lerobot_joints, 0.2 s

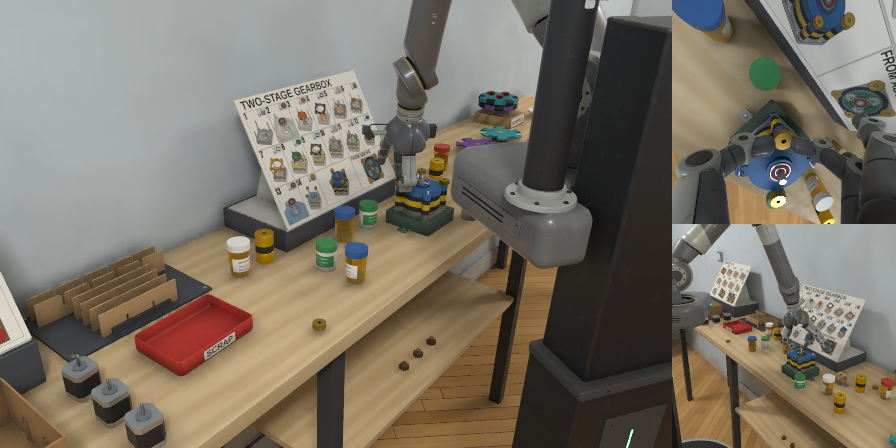R joints -20 37 -12 121 9 10 10, 565 61 108, 24 -5 -97, 95 -20 24, 17, tips 0 -23 158, 30 97 175, 0 18 161, -30 95 176. Torso joints 894. Base. Camera -662 644 647, 85 -29 -44, -32 -95 1
{"j1.pos": -20.1, "j2.pos": 37.4, "j3.pos": -11.9, "j4.pos": 121.4, "j5.pos": 8.6, "j6.pos": 10.4, "j7.pos": 9.7, "grip.pos": 11, "thumb_x.pos": 0.0, "thumb_y.pos": -22.5, "thumb_z.pos": 158.2, "index_x.pos": 30.3, "index_y.pos": 96.6, "index_z.pos": 175.3, "middle_x.pos": 0.0, "middle_y.pos": 18.2, "middle_z.pos": 160.7, "ring_x.pos": -30.3, "ring_y.pos": 95.1, "ring_z.pos": 175.7, "t1.pos": 894.2, "forward.pos": 0.0, "left.pos": 0.0, "turn_left.pos": 0.0}

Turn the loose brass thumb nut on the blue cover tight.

{"j1.pos": -31.7, "j2.pos": 40.3, "j3.pos": -22.7, "j4.pos": 119.2, "j5.pos": 15.4, "j6.pos": 15.7, "j7.pos": 23.7, "grip.pos": 2, "thumb_x.pos": 0.0, "thumb_y.pos": -3.6, "thumb_z.pos": 147.0, "index_x.pos": 30.3, "index_y.pos": 94.3, "index_z.pos": 176.3, "middle_x.pos": 0.0, "middle_y.pos": -11.6, "middle_z.pos": 140.4, "ring_x.pos": -30.3, "ring_y.pos": 94.2, "ring_z.pos": 176.3, "t1.pos": 894.0, "forward.pos": 0.0, "left.pos": 0.0, "turn_left.pos": 0.0}
